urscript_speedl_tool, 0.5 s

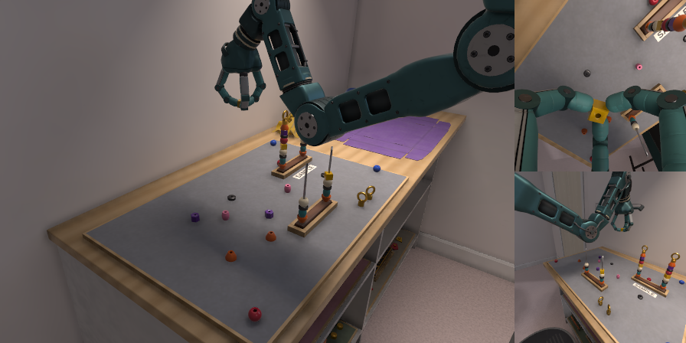R -31 262 886, 3 100 6, 93 0 -37, 18, tips 0 -17 136, 14 8 136, -16 9 136. Base. Camera 510, 1 44 90, 100 -2 0

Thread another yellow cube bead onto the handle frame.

speedl(in_tool([0.000, 0.000, 0.000, 0.00, 0.00, 0.00]), a=5)
rq_move(251)
set_thumb([0.000, 0.000, 0.000])
set_index([0.000, 0.000, 0.000])
set_middle([0.000, 0.000, 0.000])
set_base([0.000, 0.000, 0.072])
